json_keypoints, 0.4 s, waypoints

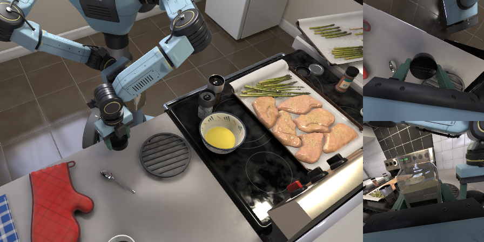R 329 214 166, 42 91 0, 91 -42 0, 63. L 498 192 59, 0 0 -100, -82 57 0, 62. Camera 989 489 890, -60 -10 -79, -23 97 4
{"right": {"points": [278.5, 105.3, 165.7, 290.9, 231.7, 165.8, 366.5, 196.8, 165.7]}, "left": {"points": [498.4, 191.6, 178.9, 464.7, 215.6, 59.0, 531.9, 168.8, 58.7]}}

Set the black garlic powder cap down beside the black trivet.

{"right": {"points": [278.1, 105.5, 166.3, 295.3, 229.7, 166.3, 361.4, 199.3, 166.3]}, "left": {"points": [508.2, 197.2, 140.4, 480.0, 219.7, 20.5, 537.2, 176.2, 20.4]}}
